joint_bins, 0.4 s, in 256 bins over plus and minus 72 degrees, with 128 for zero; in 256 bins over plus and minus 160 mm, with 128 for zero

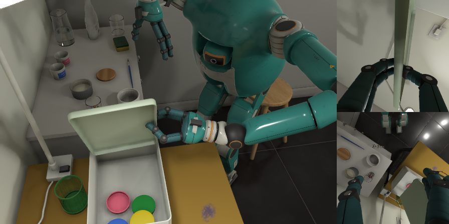R joints 147 52 -87 91 126 -96 -18, 438 -40 381, 0 0 -100, 0 100 0, 126, tips 0 -75 146, 12 74 147, -12 74 147. L joints 101 82 -98 110 -93 -38 109, 603 132 289, 61 -77 17, 78 55 -30, 0, tips 0 16 143, 12 1 144, -12 1 145. Torso joints 407. Camera 964 548 857, -51 -50 -70, -69 72 -1

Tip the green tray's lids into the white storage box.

128 128 128 128 128 128 128 255 128 128 128 128 128 128 128 128 128 128 128 128 128 128 128 128 0 128 128 128 128 128 128 128 129 127 128
